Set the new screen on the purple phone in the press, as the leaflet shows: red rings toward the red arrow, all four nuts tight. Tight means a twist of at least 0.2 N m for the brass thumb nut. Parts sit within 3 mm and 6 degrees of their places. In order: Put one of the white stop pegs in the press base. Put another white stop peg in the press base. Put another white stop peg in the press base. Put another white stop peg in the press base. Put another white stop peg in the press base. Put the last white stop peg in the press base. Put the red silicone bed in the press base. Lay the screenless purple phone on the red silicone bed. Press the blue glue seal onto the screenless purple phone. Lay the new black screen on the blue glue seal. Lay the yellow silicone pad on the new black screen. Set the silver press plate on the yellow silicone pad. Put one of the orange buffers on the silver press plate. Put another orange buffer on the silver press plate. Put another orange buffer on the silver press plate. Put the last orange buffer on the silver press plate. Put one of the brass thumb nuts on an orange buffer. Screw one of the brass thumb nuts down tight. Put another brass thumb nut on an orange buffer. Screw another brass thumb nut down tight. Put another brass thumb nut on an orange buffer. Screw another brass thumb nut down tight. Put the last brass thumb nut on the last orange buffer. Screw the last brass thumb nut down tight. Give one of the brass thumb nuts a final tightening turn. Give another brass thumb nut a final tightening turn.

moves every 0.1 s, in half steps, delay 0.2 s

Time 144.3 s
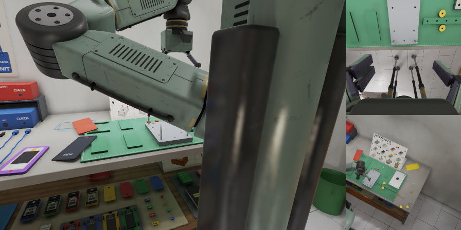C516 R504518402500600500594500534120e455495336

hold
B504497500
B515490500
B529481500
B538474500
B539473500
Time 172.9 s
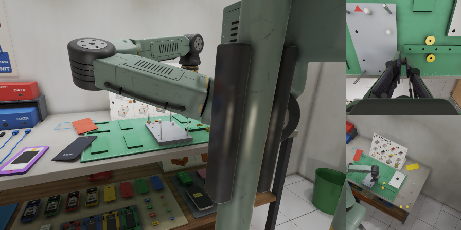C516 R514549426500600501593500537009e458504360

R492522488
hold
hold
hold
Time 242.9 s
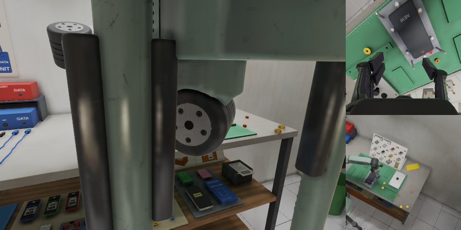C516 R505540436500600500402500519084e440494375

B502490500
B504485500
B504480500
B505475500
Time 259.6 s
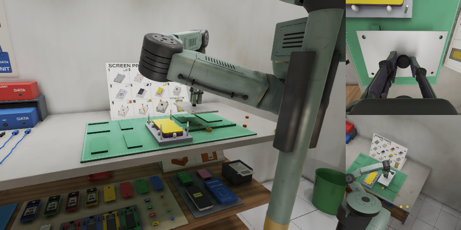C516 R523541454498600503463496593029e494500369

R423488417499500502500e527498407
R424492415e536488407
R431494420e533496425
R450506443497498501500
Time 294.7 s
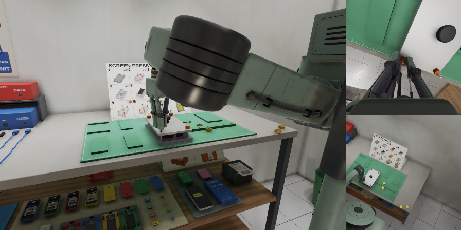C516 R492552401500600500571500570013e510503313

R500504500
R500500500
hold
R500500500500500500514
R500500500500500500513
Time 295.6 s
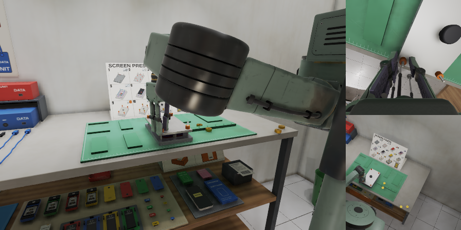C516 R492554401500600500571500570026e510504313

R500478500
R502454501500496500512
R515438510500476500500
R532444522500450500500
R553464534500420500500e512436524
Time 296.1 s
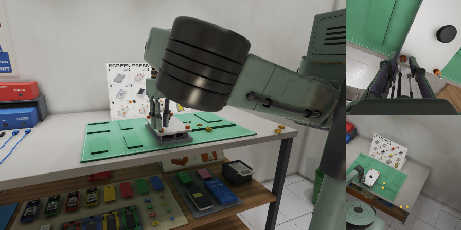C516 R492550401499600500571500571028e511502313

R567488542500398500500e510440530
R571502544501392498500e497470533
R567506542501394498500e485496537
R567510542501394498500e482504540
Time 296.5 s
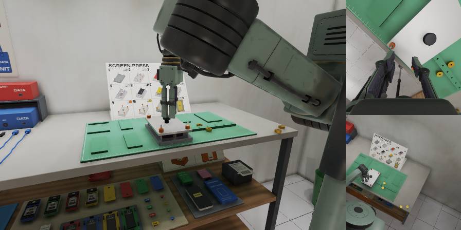C516 R502542407499600500526501597038e512490318

R567514542500394500500e483500543
R567522542500394500500e479508547
R565530541502396501500e484500550
R565538541503396499500e483506552
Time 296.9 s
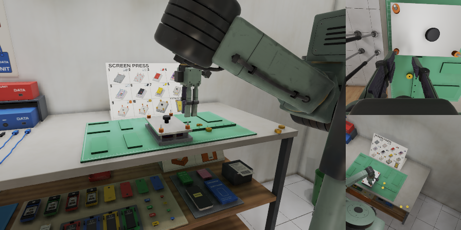C516 R517544416500600499452501587038e509489326

R567540542501394498500e490494556
R563540541501400498500e489500560
R551532534500418500500e483520553
R536524523502440501500e479538541
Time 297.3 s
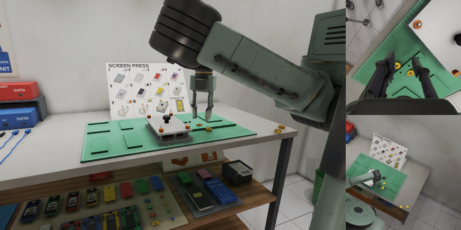C516 R530551425500600500405500531038e506489338

R519512512502468501500e487528521
hold
hold
R500500500501500498500
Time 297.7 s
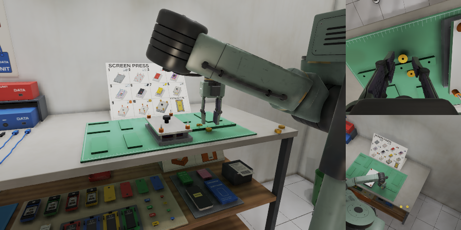C516 R538557430500600500401500487038e503494347

R500506500
R498522499
R498536499
R500542500
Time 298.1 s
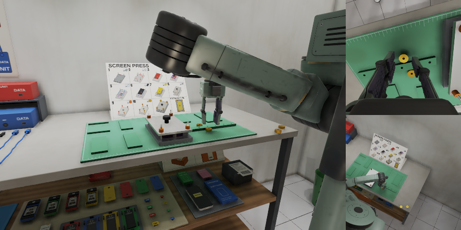C516 R539557430501600500401501486038e503494347

R500534500
R500518500
hold
hold
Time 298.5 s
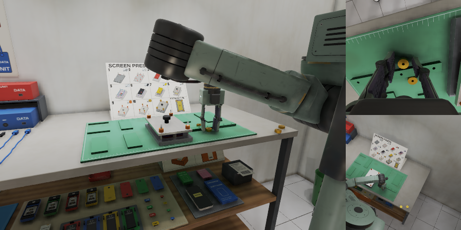C516 R538564430501600500401501486038e502497347

R500500500500500500478
hold
hold
hold
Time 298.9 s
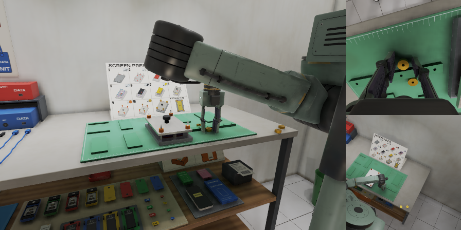C516 R538565430501600500401501486034e502498347

hold
hold
hold
hold
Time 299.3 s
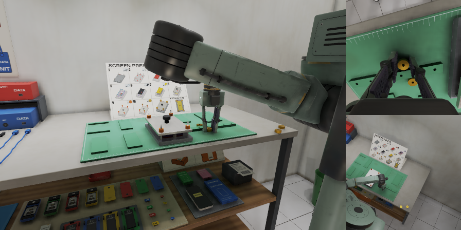C516 R538565430501600500401501486025e502498347

R500478500
R494458498500492500500
R476446486500458500500e507488473
R455444473500420500500e509492452
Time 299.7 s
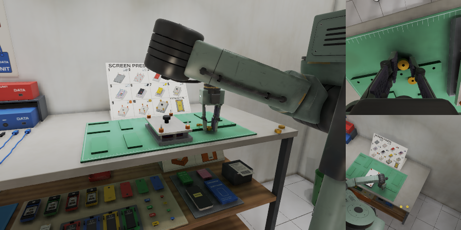C516 R538562430500600500401501486025e502497347

R443448464498400499500e517480442
R440452463498392499500e515488446
R439456464500392500500e517490448
R439460464499392502500e521480453
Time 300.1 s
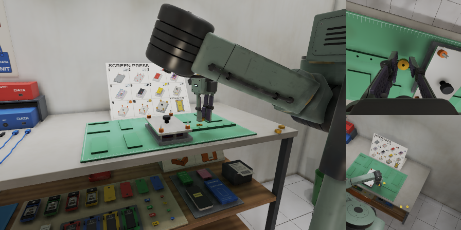C516 R529551424501600500425501434025e504494338

R440468463497394501500e517490457
R440472463498392499500e520486461
R438480462500390500500e518494462
R438486462499390502500e516496466
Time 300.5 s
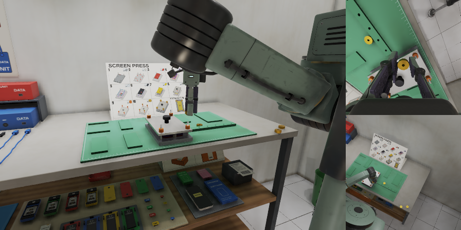C516 R516543417500600501493501400025e508491328

R437488464499390502500e519488469
R439488464500394500500e513498473
R441486463500394500500e512500477
R443490464500398500500e510502480
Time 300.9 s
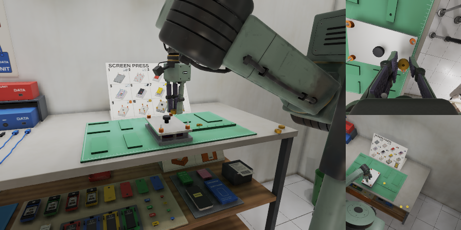C516 R503540409500600500566500425025e512490320

R460504475497428501500e507500488
R479520487499462502500e503504493
R493518497500486500500
hold
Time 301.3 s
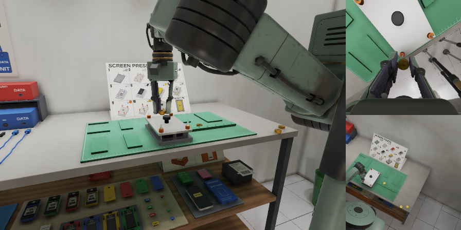C516 R493540403500600500597500477025e514490315

R500500500500500500500
hold
R500502500
R502516501
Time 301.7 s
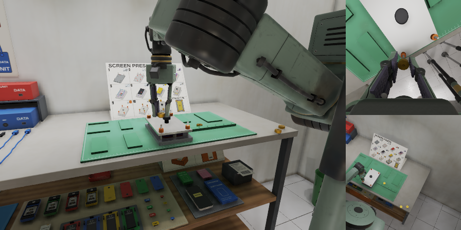C516 R493541402500600500598500480025e514491315

R502532501
R502536501
R500530500
R500524500
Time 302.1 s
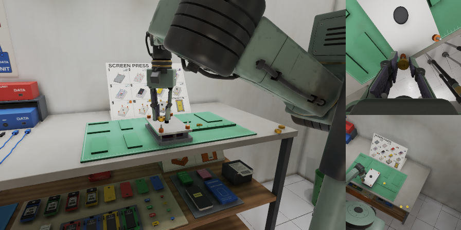C516 R493546402500600500598500480025e513492315

R500520500
R500512500
hold
hold
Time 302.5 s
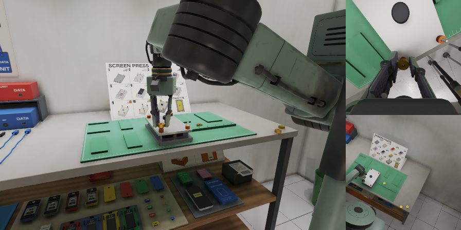C516 R493550402500600500598500480025e513494314

R502502501500500500515
R502502501500500500506
hold
hold
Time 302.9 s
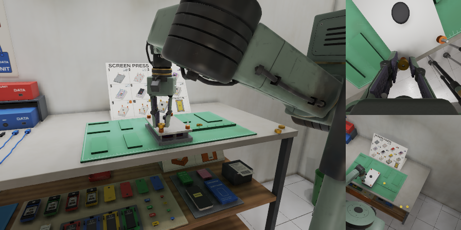C516 R493551403500600500598500480028e513494314

R498500495
R496500488
R496498488500500500481
R499498493
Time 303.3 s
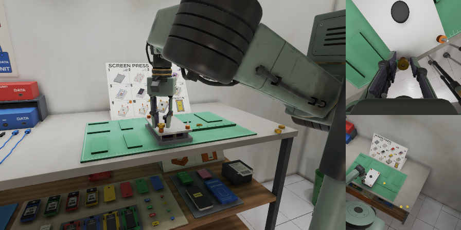C516 R493551402500600500598500480031e513494314

hold
hold
hold
hold
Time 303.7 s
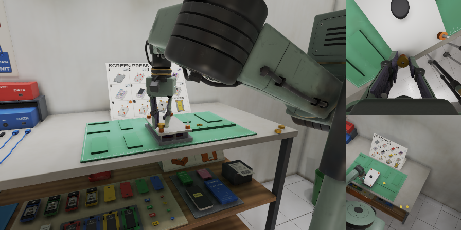C516 R493550401500600500598500480024e514494313

hold
hold
R500500500500544500500
R500500500500588500500
R500500500500606500500
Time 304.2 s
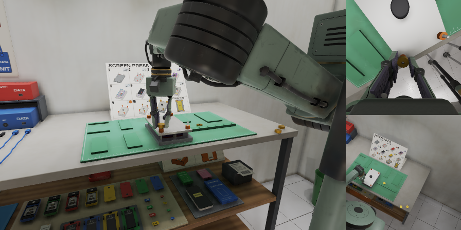C516 R492550401500600500598500480023e513494313

R500500500500606500500e487538501
R499500502500610500500
R499500502500608500500
R499500502500610500500e497504501
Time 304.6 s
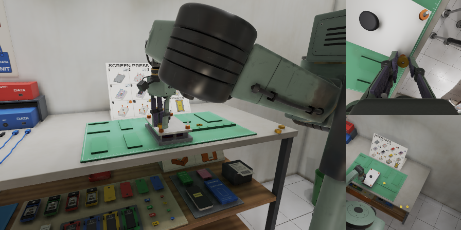C516 R493551400500600500563500422023e511501313

R499500502500608500500
R499500502500610500500e502492501
R499500502500608500500e502492501
R499500502500608500500
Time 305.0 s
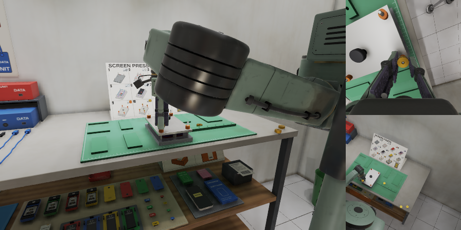C516 R492551400500600500489500401023e510505313

R501500503500610500500e499500502
R501500503500608500500e501494503
R501500503501608498500
R501500503500610500500e501492503
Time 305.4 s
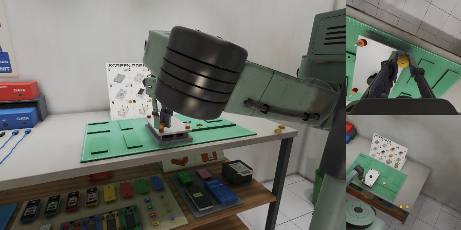C516 R492551400500600500422500438023e510505313

R501500503500610500500
R503500503500610500500e499498502
R503500503500608500500e502490501
R504500502501610498500
